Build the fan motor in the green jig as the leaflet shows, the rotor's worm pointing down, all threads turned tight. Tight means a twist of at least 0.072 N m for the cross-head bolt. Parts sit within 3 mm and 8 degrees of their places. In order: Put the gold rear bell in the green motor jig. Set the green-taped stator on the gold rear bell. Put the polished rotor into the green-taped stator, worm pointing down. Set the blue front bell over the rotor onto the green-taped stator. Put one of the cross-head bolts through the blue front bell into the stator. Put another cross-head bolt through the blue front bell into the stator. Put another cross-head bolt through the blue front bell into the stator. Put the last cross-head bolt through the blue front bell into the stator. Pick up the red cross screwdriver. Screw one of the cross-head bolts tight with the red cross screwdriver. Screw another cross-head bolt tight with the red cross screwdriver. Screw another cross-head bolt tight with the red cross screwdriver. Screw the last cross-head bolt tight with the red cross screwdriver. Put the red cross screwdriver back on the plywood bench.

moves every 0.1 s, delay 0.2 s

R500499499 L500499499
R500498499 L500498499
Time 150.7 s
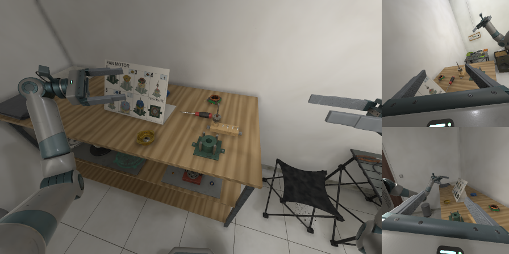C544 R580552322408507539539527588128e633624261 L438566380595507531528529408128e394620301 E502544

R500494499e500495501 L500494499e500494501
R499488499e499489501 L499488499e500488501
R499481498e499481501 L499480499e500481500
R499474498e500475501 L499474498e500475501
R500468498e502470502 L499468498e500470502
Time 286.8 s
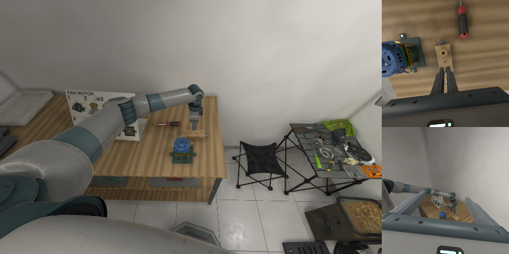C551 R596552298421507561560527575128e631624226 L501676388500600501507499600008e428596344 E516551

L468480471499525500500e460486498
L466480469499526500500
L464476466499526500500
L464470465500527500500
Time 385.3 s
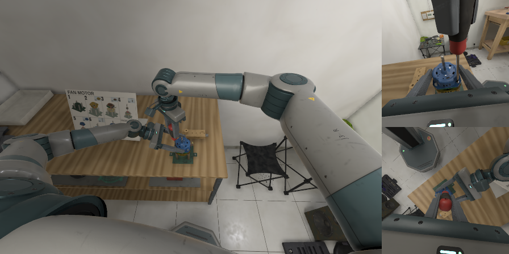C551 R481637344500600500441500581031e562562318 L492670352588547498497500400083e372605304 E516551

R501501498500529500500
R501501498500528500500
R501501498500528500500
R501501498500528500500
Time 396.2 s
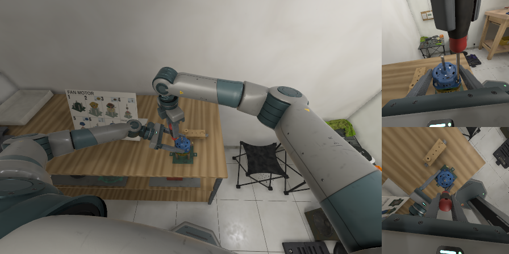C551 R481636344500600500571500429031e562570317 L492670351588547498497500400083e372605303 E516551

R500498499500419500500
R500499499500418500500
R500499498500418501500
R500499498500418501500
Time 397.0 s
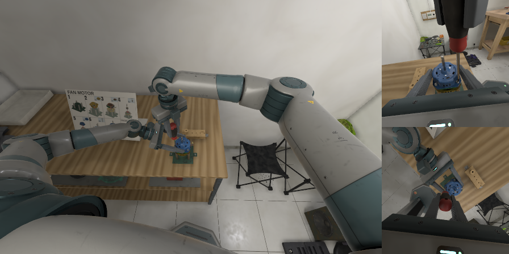C551 R481636344500600500562500578031e562564317 L492670351588547498497500400083e372605303 E516551

R500499498500418500500
R501498498500418501500
R501499498500423501500
R501499498500437500500
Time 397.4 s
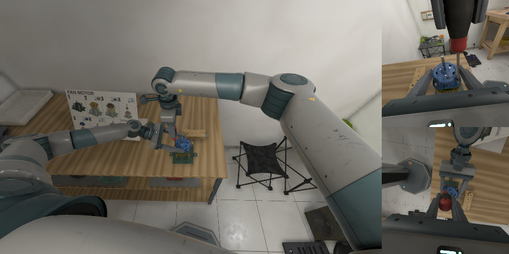C551 R481636344500600500482500598031e562562318 L492670351588547498497500400083e372605303 E516551

R501499498500452500500
R501499498500464500500
R501498498500470500500
R501498498500472500500
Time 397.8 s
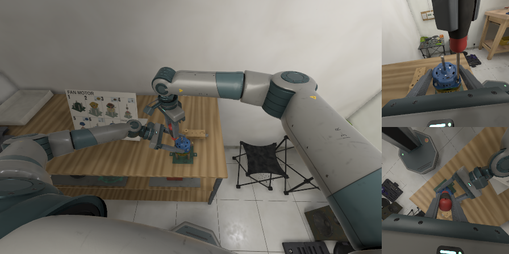C551 R481636344500600500430500572031e562561318 L492670351588547498497500400083e371605303 E516551

R501498498500473500500
R501499498500473500500
R501499499500473500500
R501499499501473500500
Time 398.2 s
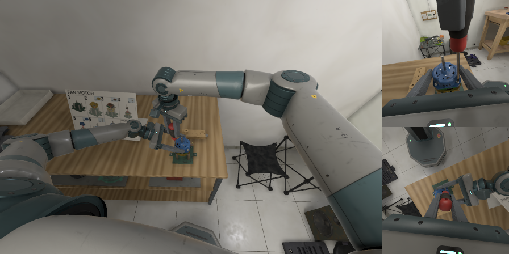C551 R481636344500600500413500549031e562560318 L492670351588547498497500400083e372605303 E516551

R501499499501473500500
R501499498500473500500
R501499498500473500500
R501498498500463500500
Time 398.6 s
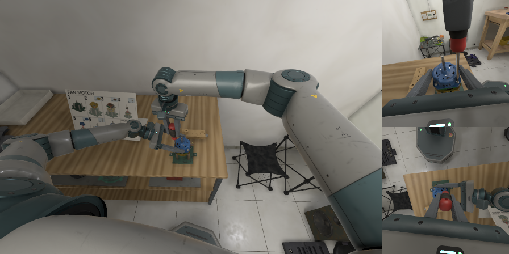C551 R481636344500600500403500526031e562560318 L492670351588547498497500400083e372605303 E516551

R501498498500448500500
R501500498500446500500
R501505498500460500500
R501506499500491500500
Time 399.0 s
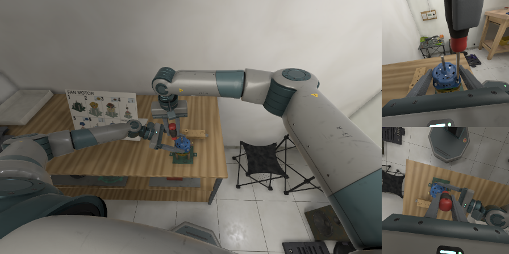C551 R481636344500600500401500485031e562559318 L492670351588547498497500400083e372605303 E516551

R501505499500526500500
R500502498500554500500
R500501499500571500500
R500502499500578500500
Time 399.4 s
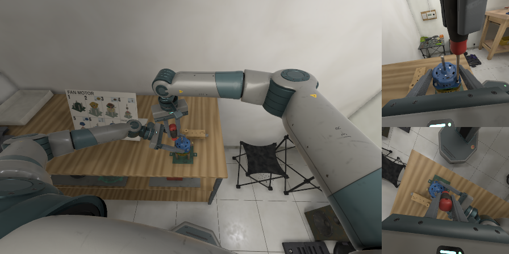C551 R481637344500600500403500476031e562560318 L492670351588547498497500400083e372605303 E516551

R501501499500581500500
R501501499500577500500e499510499
R501501498500563500500
R501501498500548500500
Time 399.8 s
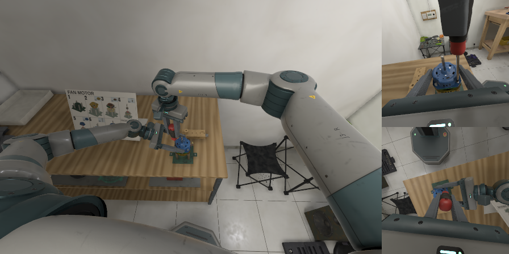C551 R481637344500600500420500560031e561561318 L492670351588547498497500400083e372605304 E516551

R501501498500537500500
R501501498500531500500
R501501498500529500500
R501501498500528500500
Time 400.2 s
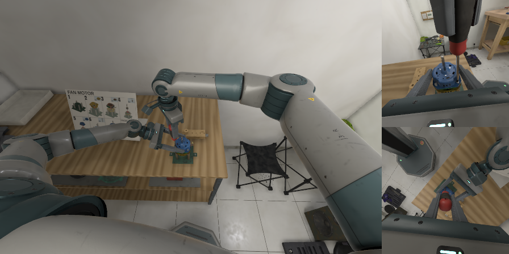C551 R481637344500600500451500587031e562562318 L492670351588547498497500400083e372605303 E516551

R501501498500528500500
R501501498500527500500
R501501498500527500500
R501501498500527500500
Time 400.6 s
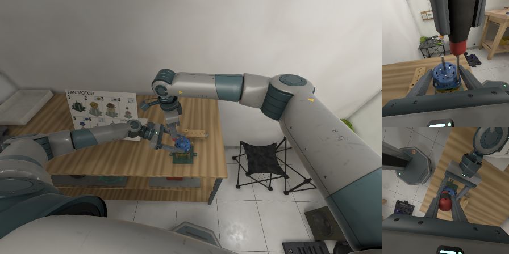C551 R481637344500600501481500598031e562563318 L492670351588547498497500400083e372605304 E516551

R502501498499528500500
R502501499499528500500
R502501499499538500500
R501501498500552500500
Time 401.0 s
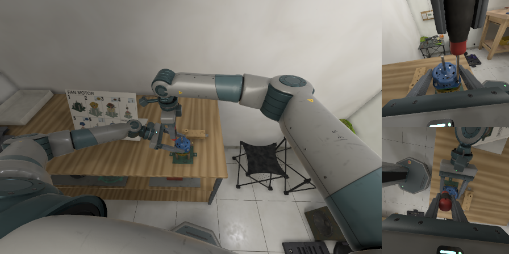C551 R481637344500600501509499600031e562564317 L492670351588547498497500400083e372605303 E516551

R501501498500567500500
R502502498500576500500
R502502498500580500500
R502502498500581501500
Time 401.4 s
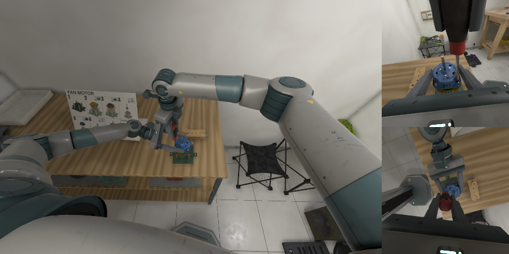C551 R481637344500600501555499584031e562564317 L492670351588547498497500400083e372605303 E516551

R502501498500582501500e499515498
R502502498499582501500
R501502498499582501500
R501501498499582501500
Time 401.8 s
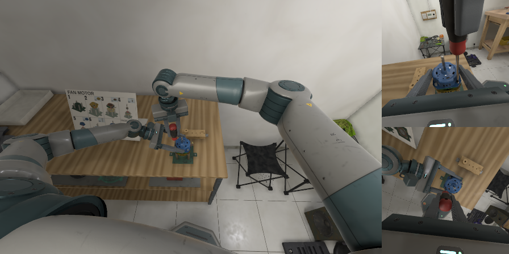C551 R481637344500600501599500516031e562567317 L492670351588547498497500400083e372605304 E516551

R501501497500582500500
R501501497500582500500
R501502497500578500500
R501501498500559501500
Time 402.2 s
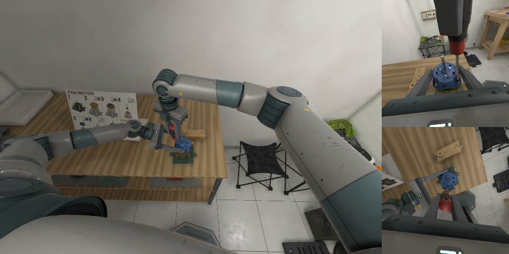C551 R481637344501600500571500429031e562572316 L492670351588547498497500400083e372605303 E516551

hold
hold
hold
R500501498
